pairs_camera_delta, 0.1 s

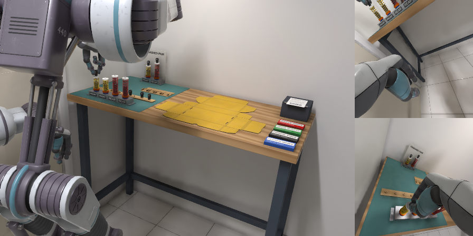R -395 -230 1498, -1 92 40, 81 -23 54, 0, tips 21 46 152, 25 72 155, 9 56 79. L -478 163 1278, -6 93 37, -19 35 -92, 20, tips 22 -38 153, 30 -78 154, 6 -78 154. Base. Camera 1333, 6 -93 -36

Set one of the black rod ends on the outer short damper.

R: position x=+0 y=+1 z=+0 grip=+1 thumb thumb_x=+1 thumb_y=-3 thumb_z=+0 index index_x=+0 index_y=+3 index_z=+0 middle middle_x=+0 middle_y=+0 middle_z=+0 | L: position x=+0 y=+0 z=+0 grip=+1 thumb thumb_x=+0 thumb_y=+0 thumb_z=+0 index index_x=+0 index_y=-1 index_z=+0 middle middle_x=+0 middle_y=+0 middle_z=+0 | base forward=+0 left=+0 turn_left=+0.0
